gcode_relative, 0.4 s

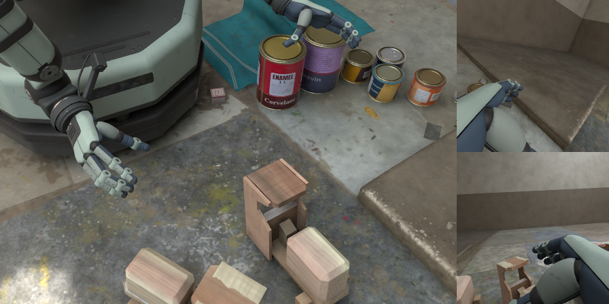R 471 -33 236, 57 67 -47, 82 -47 32, 81, tips 13 -10 103, 18 89 104, 3 90 105, -11 90 102. L 346 390 229, 86 -30 -42, -32 -95 3, 81, tips 13 31 89, 18 -110 90, 3 -111 91, -11 -111 88. Camera 928 -113 769, -59 30 -75, 45 89 1

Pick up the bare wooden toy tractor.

T2 G91 G1 X40.5 Y-32.1 Z-1.9 A6.4 B3.4 C-14.0 S80.6
